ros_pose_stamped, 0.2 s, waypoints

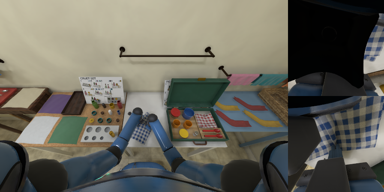R 458 -55 16, 2 2 -100, 80 -60 0, 3. L 510 44 14, 1 -2 -100, -81 59 -2, 51. Base. Head 0 50. Camera 149 0 888, 62 0 -78, 0 -100 0
right_pose: {position: {x: 0.4580, y: -0.0546, z: 0.0159}, orientation: {x: -0.893, y: -0.449, z: -0.014, w: 0.006}}
right_gripper: {position: 0.0027}
left_pose: {position: {x: 0.5100, y: 0.0442, z: 0.0144}, orientation: {x: -0.452, y: 0.892, z: -0.010, w: 0.000}}
left_gripper: {position: 0.0513}
base: {forward: 0.0000, left: 0.0000, turn_left: 0.000}
head: {pan: 0.002, tilt: 0.874}

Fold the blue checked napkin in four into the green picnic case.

right_pose: {position: {x: 0.4586, y: -0.0545, z: 0.0152}, orientation: {x: -0.893, y: -0.449, z: -0.014, w: 0.006}}
right_gripper: {position: 0.0004}
left_pose: {position: {x: 0.5100, y: 0.0444, z: 0.0116}, orientation: {x: -0.452, y: 0.892, z: -0.014, w: -0.002}}
left_gripper: {position: 0.0463}
base: {forward: 0.0001, left: 0.0000, turn_left: 0.000}
head: {pan: -0.001, tilt: 0.874}
